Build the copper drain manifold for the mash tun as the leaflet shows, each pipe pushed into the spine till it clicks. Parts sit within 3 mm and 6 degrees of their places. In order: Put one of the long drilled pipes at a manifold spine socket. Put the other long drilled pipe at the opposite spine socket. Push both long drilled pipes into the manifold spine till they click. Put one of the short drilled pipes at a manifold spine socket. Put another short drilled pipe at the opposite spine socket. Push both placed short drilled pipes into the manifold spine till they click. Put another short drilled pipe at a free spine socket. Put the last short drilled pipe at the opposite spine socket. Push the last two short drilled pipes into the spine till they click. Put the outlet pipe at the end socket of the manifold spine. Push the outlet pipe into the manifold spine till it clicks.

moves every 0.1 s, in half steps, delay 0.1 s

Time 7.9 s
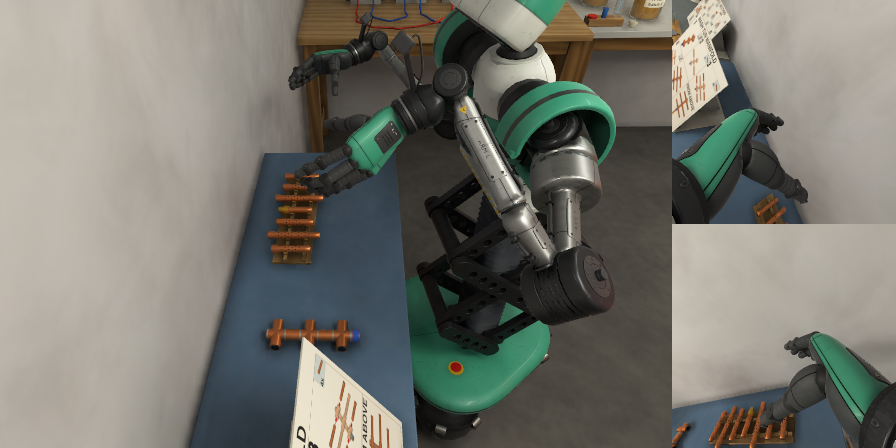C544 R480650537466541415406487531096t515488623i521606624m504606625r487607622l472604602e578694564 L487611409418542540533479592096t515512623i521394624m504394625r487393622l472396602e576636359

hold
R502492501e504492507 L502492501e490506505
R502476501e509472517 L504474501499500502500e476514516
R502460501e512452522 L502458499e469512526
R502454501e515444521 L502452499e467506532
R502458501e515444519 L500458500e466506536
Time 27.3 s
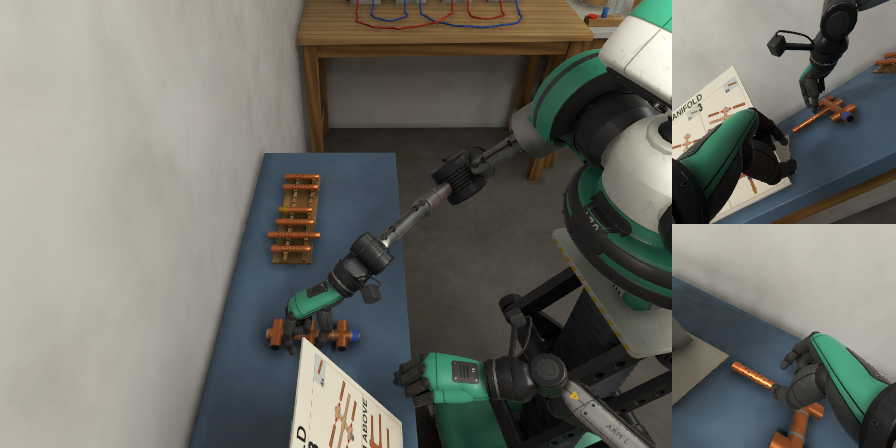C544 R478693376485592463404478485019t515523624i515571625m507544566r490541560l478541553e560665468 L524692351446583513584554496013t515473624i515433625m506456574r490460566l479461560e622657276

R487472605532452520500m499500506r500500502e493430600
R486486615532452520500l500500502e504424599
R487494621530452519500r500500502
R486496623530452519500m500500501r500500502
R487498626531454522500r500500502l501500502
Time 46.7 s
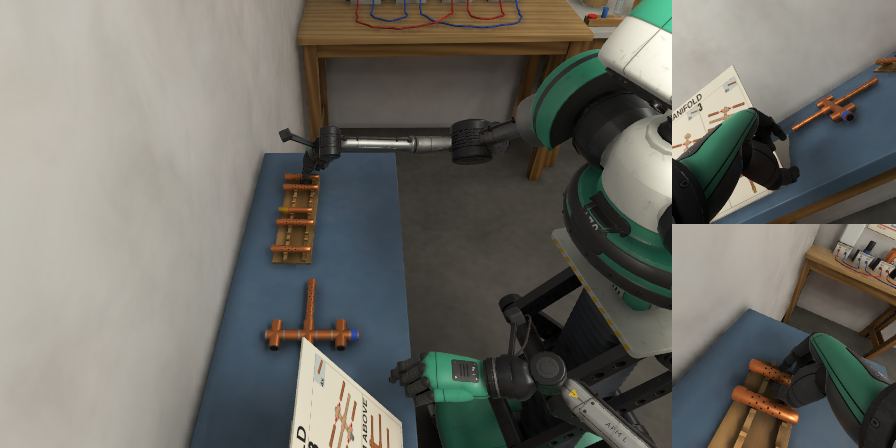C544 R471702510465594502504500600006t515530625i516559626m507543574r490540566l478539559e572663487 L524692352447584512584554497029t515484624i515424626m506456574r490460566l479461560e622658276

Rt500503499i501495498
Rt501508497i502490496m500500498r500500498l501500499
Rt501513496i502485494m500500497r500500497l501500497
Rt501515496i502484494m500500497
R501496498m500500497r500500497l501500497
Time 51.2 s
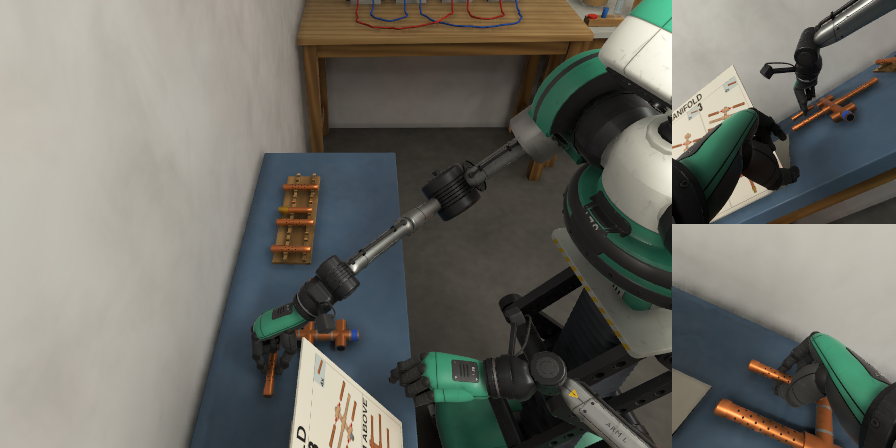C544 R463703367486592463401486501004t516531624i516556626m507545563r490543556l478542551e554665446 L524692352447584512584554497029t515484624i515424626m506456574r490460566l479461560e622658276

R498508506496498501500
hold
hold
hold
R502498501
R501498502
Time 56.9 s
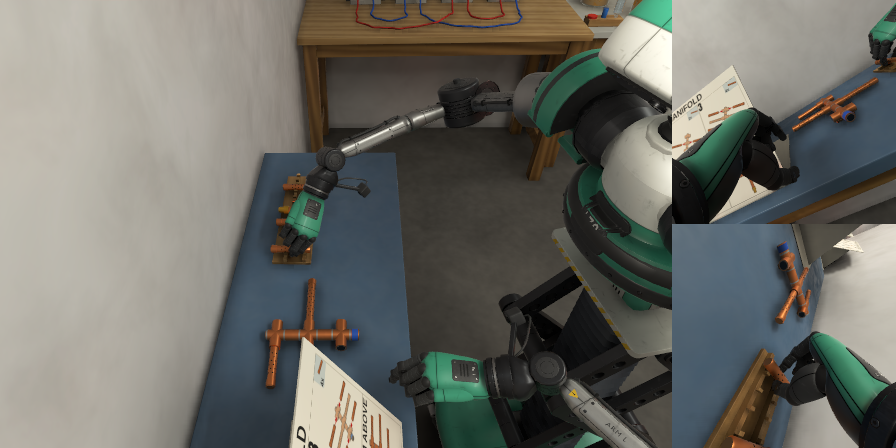C544 R469701441450586502497500400006t515531625i516560626m506543574r490540566l479539559e566643498 L524692352447584512584554497029t515484624i515424626m506456574r490460566l479461560e622658276

R500494500t502514496i502486495
R500486500m500500497r500500497l501500497
R499478496500504500500t502514495m500500497r500500497l501500497
R497472489500514500500m500500497
R496470478500528500500m500500497r500500497l500500498
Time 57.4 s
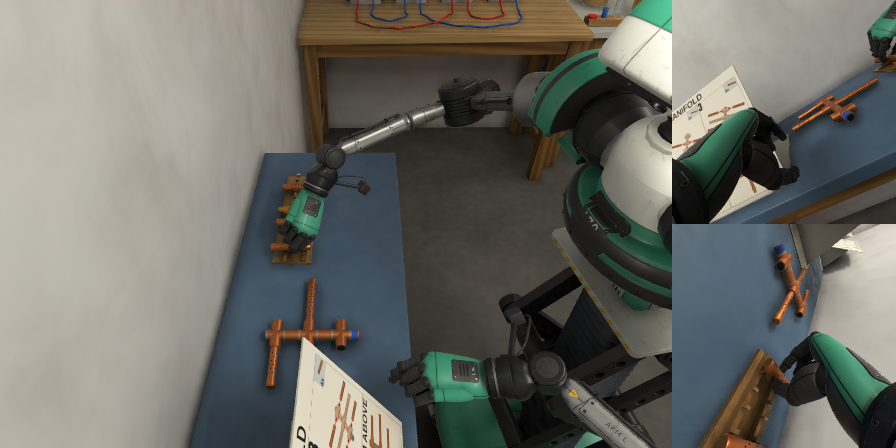C544 R469698440450587503495500400003t516533624i516558625m506544570r490540561l479539555e566641498 L524692352447584512584554497029t515484624i515424626m506456574r490460566l479461560e622658276

R495470467500538500500t501514496m500500497r500501497l500500498
R495472455500550500500
R494478444500560500500m500500497r500501498l500501498e483526472
R489482438499566502500
R487486438499568502500m500500497r500501498
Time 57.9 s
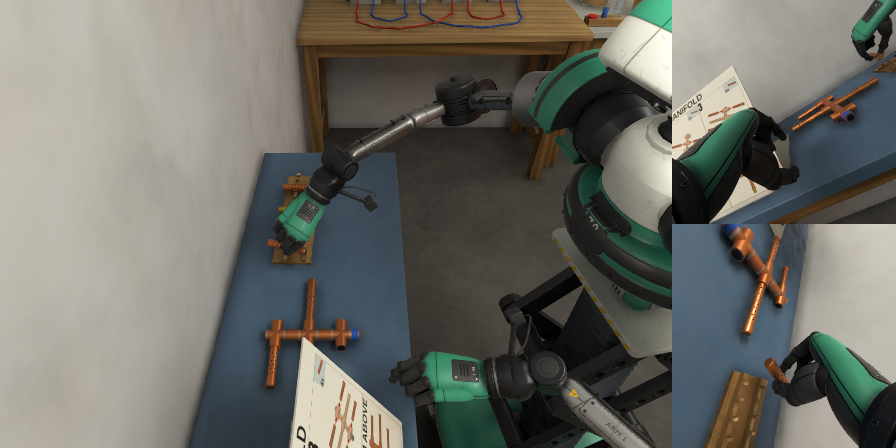C544 R468692430457587524453501412003t516533624i516558625m506544566r490541558l479540552e561645493 L524692352447584512584554497029t515484624i515424626m506456574r490460566l479461560e622658276

R485492437501568502500
R487500440501566502500m500501498r500501499l500501499
R486510442501566502500
R488518444501568502500
R490526449503566503500
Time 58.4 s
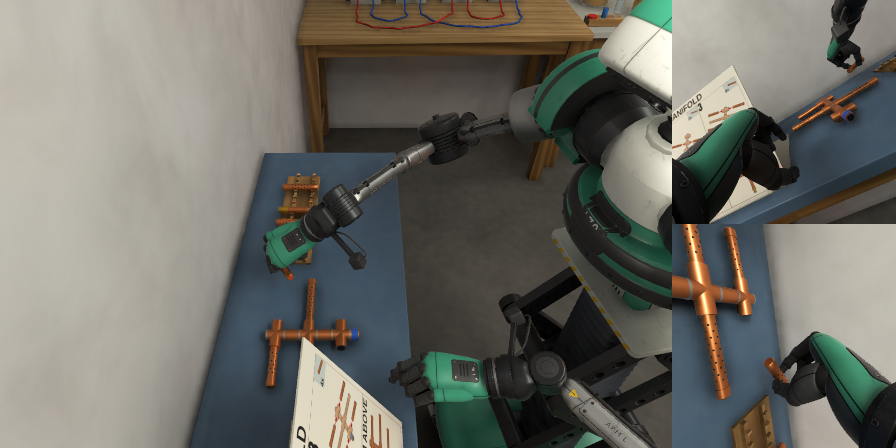C544 R464692416478587544411500455004t516533624i516558625m506545563r490542556l478541551e550655467 L524692352447584512584554497029t515484624i515424626m506456574r490460566l479461560e622658276

R492534456504560501500
R493534467502550501500
R495532475500538500500
R498524487500522500500e490490455
R500518494502510501500e493490483
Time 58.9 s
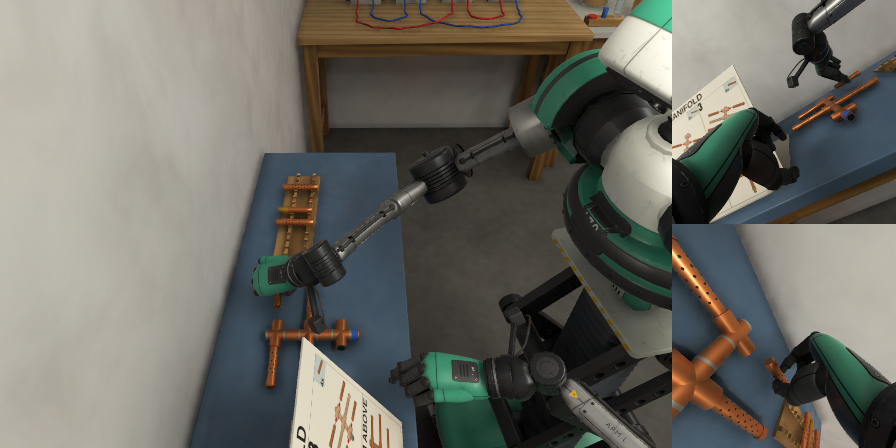C544 R463700407500587550400501499004t516533624i516558625m506545563r490542556l478541551e546655445 L524692352447584512584554497029t515484624i515424626m506456574r490460566l479461560e622658276

Re495494496
hold
hold
hold
R503504497
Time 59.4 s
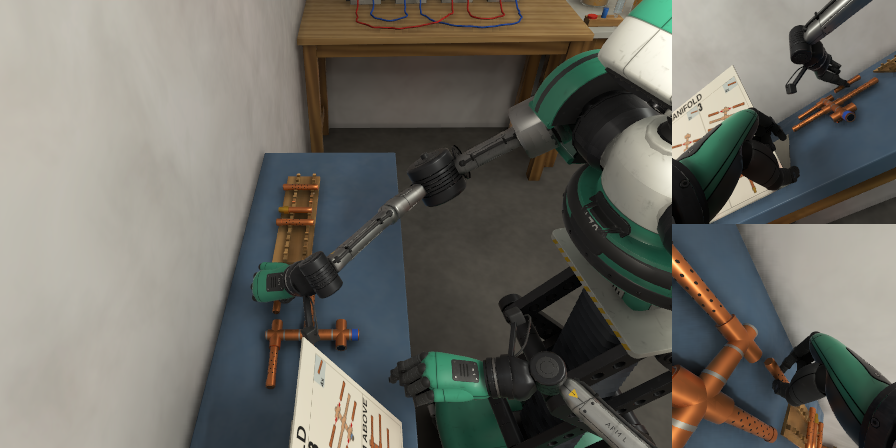C544 R463702407501586551400500502004t516533624i516558625m506545563r490542556l478541551e545654444 L524692352447584512584554497029t515484624i515424626m506456574r490460566l479461560e622658276

R502506492
R503510489
R503510489
R505510489
R503506490
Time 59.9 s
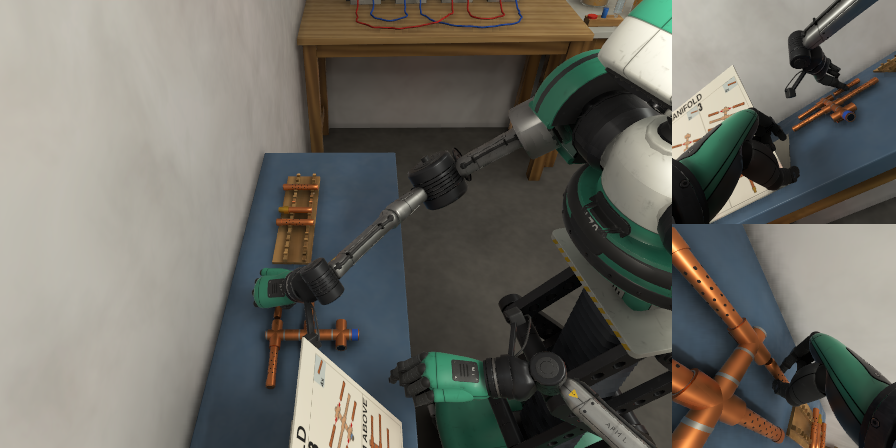C544 R464704404501586551400500502004t516533624i516558625m506545563r490542556l478541551e545654442 L524692352447584512584554497029t515484624i515424626m506456574r490460566l479461560e622658276

R501504496
R500500500
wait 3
R500498500
R499498496
R499498489
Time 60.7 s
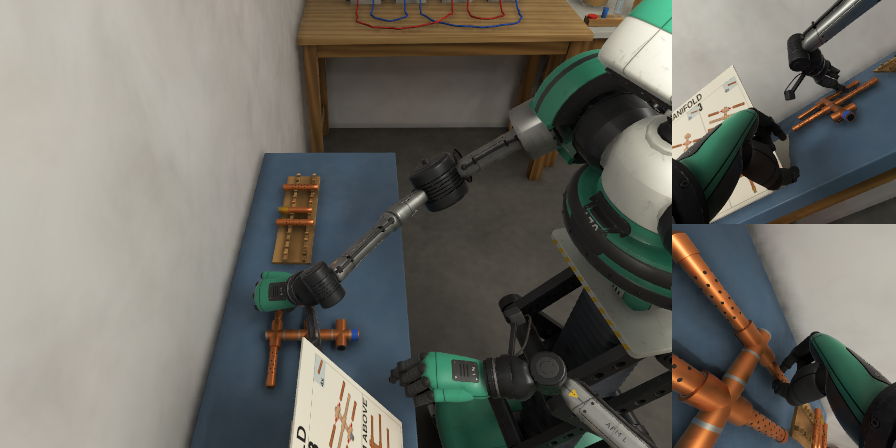C544 R464705403501586551400500502004t516533624i516558625m506545563r490542556l478541551e545654441 L524692352447584512584554497029t515484624i515424626m506456574r490460566l479461560e622658276

R498498485
R499498483
R500498485
R501498490
hold
